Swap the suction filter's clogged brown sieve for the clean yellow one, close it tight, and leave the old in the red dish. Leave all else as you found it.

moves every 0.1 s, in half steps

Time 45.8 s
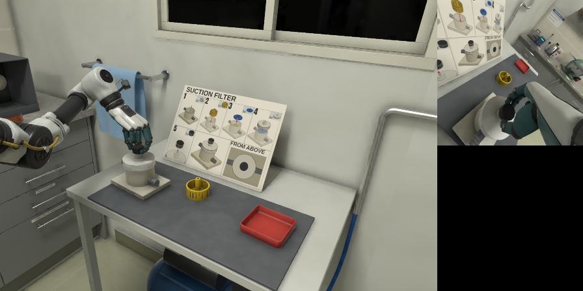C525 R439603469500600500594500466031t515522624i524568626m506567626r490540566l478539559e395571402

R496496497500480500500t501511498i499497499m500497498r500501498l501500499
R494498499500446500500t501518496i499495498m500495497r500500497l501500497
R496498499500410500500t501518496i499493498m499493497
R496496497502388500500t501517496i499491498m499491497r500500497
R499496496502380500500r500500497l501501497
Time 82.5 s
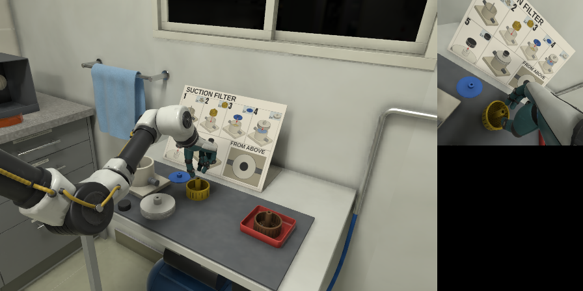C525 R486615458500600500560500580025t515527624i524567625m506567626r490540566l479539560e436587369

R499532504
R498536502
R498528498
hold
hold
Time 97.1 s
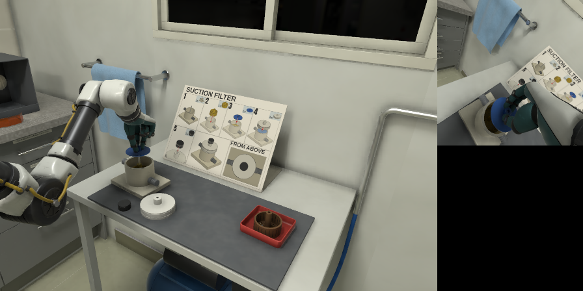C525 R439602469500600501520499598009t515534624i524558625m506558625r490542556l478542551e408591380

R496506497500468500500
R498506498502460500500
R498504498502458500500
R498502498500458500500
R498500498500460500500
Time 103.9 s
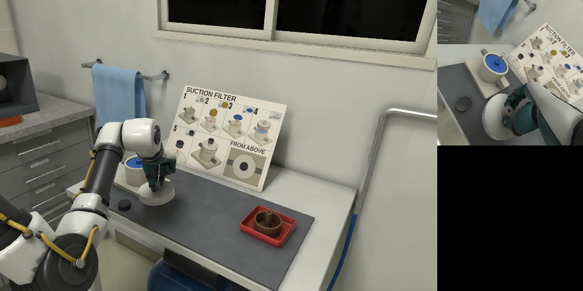C525 R459616438500600500515500599016t515531624i523563625m506562625r491540561l479540555e439593342

R480392529500484500500t501513496i499492498m499494498r500501497l500501498
R475392535500484500500l500501498
R472396541500484500500
R469396546500482500500r499501499l500501499
R464404554500482502500
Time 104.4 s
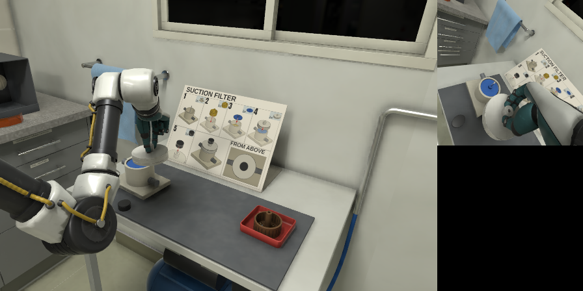C525 R453588447500600500500500600015t515531624i524562626m506561625r490541557l479541552e440588362

R459410559500484500500
R454430568500484500500r500501499l500501499
R449458578500484500500
R452502572500484500500
R462552553500484498500
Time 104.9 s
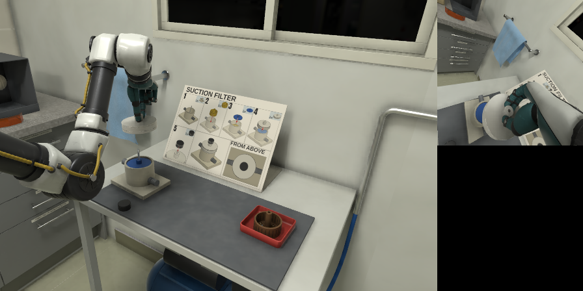C525 R442575465499600500485500599015t515531624i524562626m506561625r490542556l478542551e425580388

R477586531500484498500
R488596514500486500500
R495582503502490500500
R496564499
R496538497
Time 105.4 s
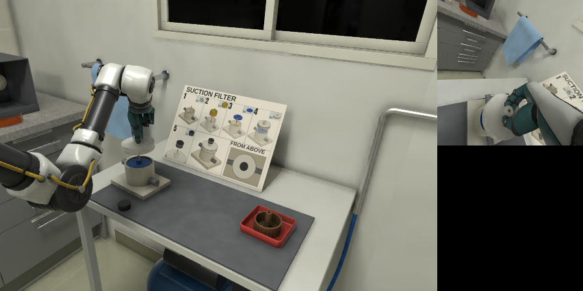C525 R440596469500600500475500597015t515531624i524562626m506561625r490542556l478542551e421585383

hold
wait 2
R498496498
hold
hold
R498498500501500504500
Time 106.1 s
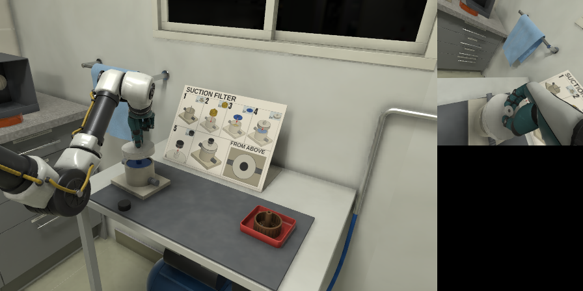C525 R439598469500600500475500597015t515531624i524562626m506561625r490542556l478542551e420586382

R500500500503500510500
R500504498
R500504498501500504500
R496506497
R496510497
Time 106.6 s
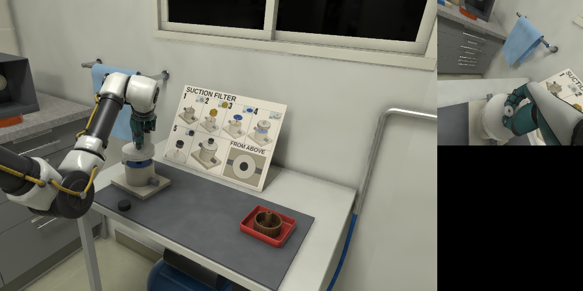C525 R440600470495600501475498597015t515531624i524562626m506561625r490542556l478542551e423587380

R496512499
R498510500500498500500
R498506500502484500500
R498506498502468500500t500512496i499492497m500495498r500501500
R498504498500460500500
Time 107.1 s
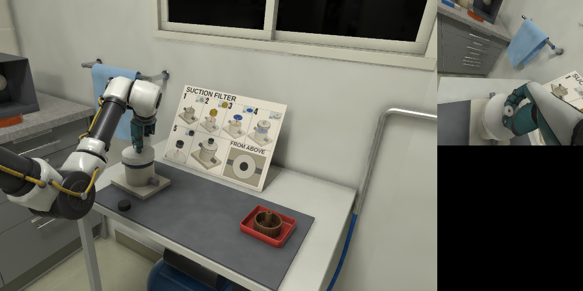C525 R440603470495600501466497594015t515531624i524562626m506561625r490542556l478542551e424586380

R498502500500458500500
R498500500500458500500
R498500500500462500500
R496498497500474500500
hold
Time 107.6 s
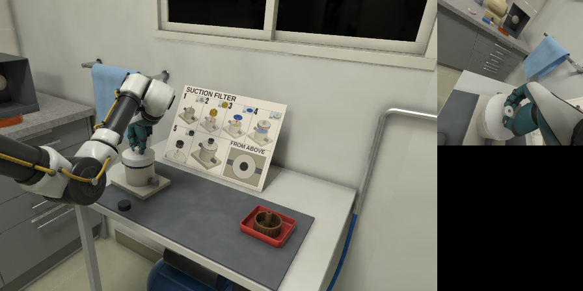C525 R440604470495600499438497578015t514531624i524562625m506561625r490543556l478542551e428581384

hold
hold
hold
hold
R498508500
R498518500
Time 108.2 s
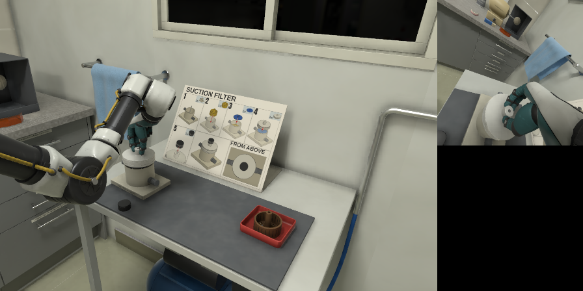C525 R440605470495600499437497578015t514531624i524562625m506561625r490543556l478542551e428581384

R498520498
R498514498t502513497
hold
hold
hold
R496498499500498500500t502509497i499494498m500496499
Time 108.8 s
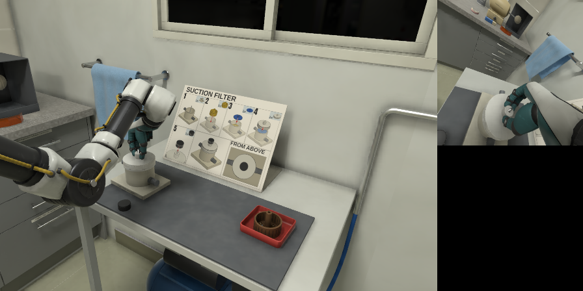C525 R440608470495600499437497578015t514531624i524562625m506561625r490543556l478542551e428582384

Rt500503499i500498499m500499499
R496498497500498500500t500499500i500501500m500501500
R498494498500498500500t500497500i500503500m500503500
R498476498t500495500i500505500m500505500
R498454498t500487500i500514500m500515500r500499502l500498503
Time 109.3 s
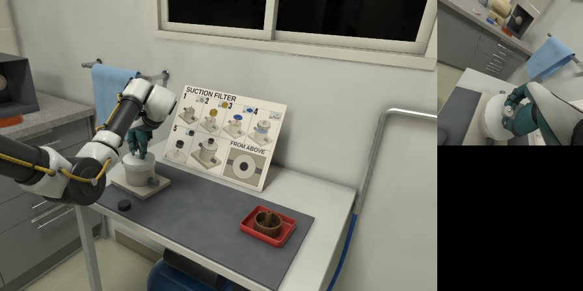C525 R440608470494600499436497577020t514529624i524564625m506563625r490543556l478542551e428581384

R497432495t501490500i500511500m500512500r500498506l500499504
R494424485500500498500r500499504l500499504
R490440452r500499503l500499502
R486470415500500498500r500500502l501498504
R484514397500500498500
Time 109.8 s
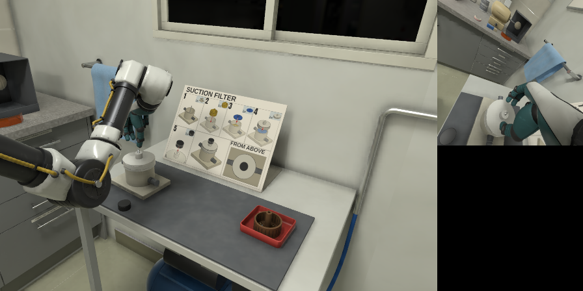C525 R438594462496600500436498577043t515518624i524576625m506576625r490541561l478540556e432582380

R482548397501500496500r500500502l501499503
R482576409r500500502
R484590423498498498500r500500502l500500502
R488596442498498498500r500500502
R492596458501500496500
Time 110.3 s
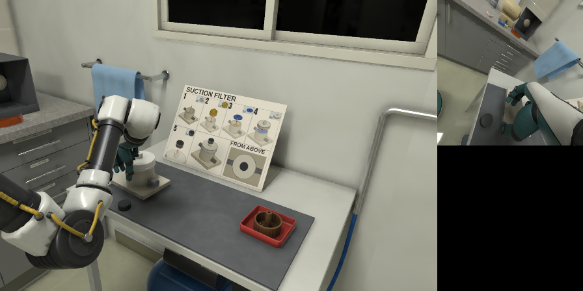C525 R435612441499600500435499576043t515518624i524576625m506576625r490541565l479539559e435593353

R493578475r500499501
R496558487r500499501
R497530495
hold
hold
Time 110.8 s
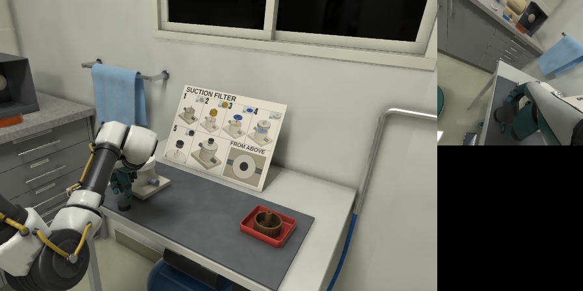C525 R435625437500600500436500577043t515518624i524576625m506576625r490540566l478539560e432597347

hold
R498514500
R498530500
R498540500
R498536500
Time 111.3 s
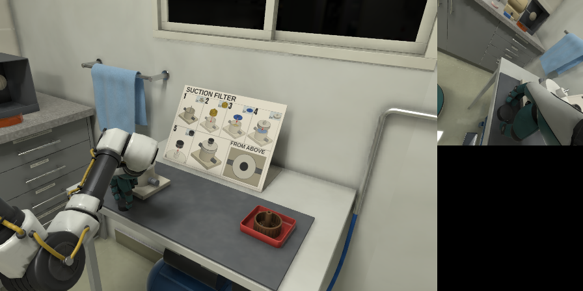C525 R435631437500600500436500577043t515518624i524576625m506576625r490540566l478539560e430597347

R498524500
hold
hold
hold
Rt500505500i500495500m501496500
hold
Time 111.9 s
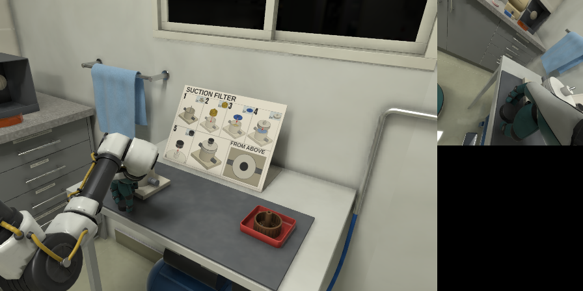C525 R435633437500600500436500577039t515520624i524574625m506574625r490540566l478539560e429598346

Rm500496500
Rt500503500i500496500m500496500
Rt500503500i500496500m500496500
Ri500496500m500496500
Rt500498500i499500500m500498500
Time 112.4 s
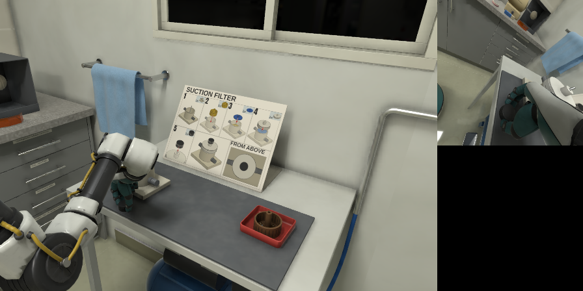C525 R435633437500600500436500577031t515523624i524569625m506569625r490540566l478539560e429598346

Rt500505499i499498499m500498499r500500499l500500499
Rt501512498i499495499m500496499r500500497l501500497
Rt501518496i499492498m500494498
R498486500500498500500m499493498r500500497
R498466500500494500500t501516496i499491498m499491497r500500497l501501497
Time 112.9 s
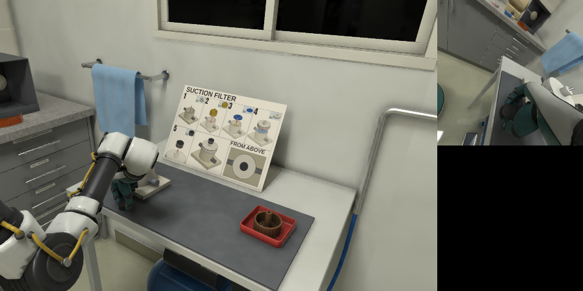C525 R435632437500600500435500576028t515525624i523568625m506569625r490540563l479539557e429598346

R497438506500486500500
R498410512500476500500r500500497
R502394527500466500500r500500497l500500498
R504392543500462500500
R507398564498460500500r500501497l500500498
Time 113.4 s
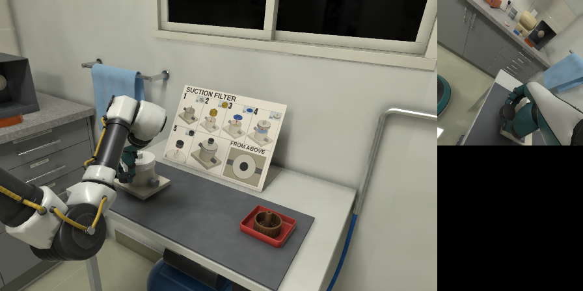C525 R436610444500600501419500558028t515525624i524568625m506568625r491540559l479540553e436592359

R509412582498462500500
R511432592500464500500
R509454592500466500500r499501499l500501499
R509470584500470500500
R505488563500476498500
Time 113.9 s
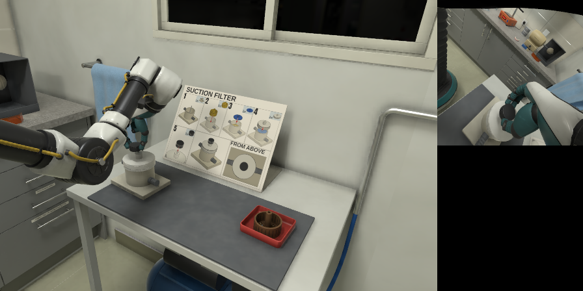C525 R439598464499600499406499534028t515525624i524568625m506568625r490541557l479541552e431573391

R504500543502484498500i499491498m500493498r500502499l500501499
R501506520502492498500
hold
hold
hold
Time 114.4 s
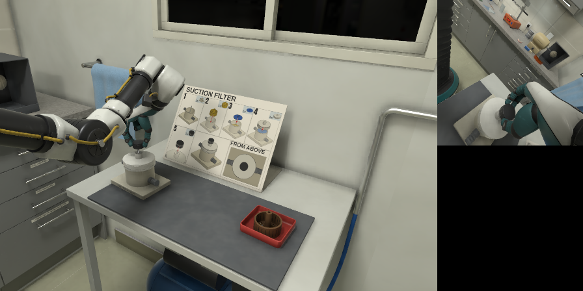C525 R440599470500600500404500527028t515525624i524568625m506568625r490543556l478542551e429566398

hold
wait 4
R494498497
R494500497
R494502497
R496504497
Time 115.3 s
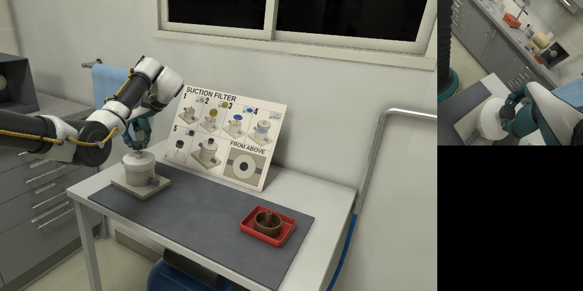C525 R439600470500600500404500527028t515525624i524568625m506568625r490543556l478542551e429566397

R496508497
R496510497
R496510497
R498510498500506500500
R498506498500536500500
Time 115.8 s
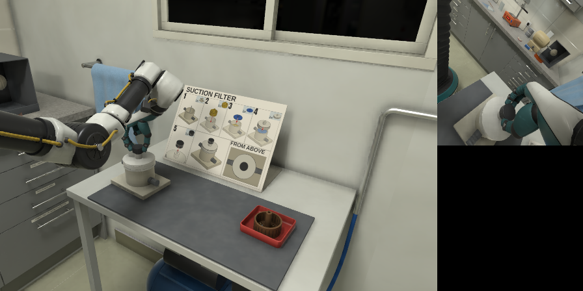C525 R439603470500600500404500528028t515525624i524568625m506568625r490543556l478542551e428568397

R498500498500570500500
R498500498500596498500
R498500498500608500500
R498500498500612500500
R498500498500614500500t504516496
